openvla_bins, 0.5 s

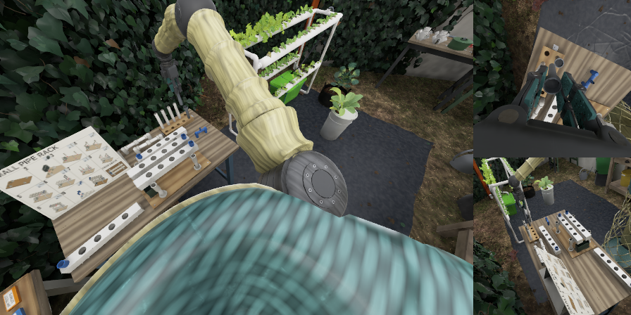R -382 -432 993, -1 55 84, 79 51 -33, 28. Base. Camera 852, 0 -55 -83

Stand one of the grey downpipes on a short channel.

153 161 52 129 91 70 0 128 128 128
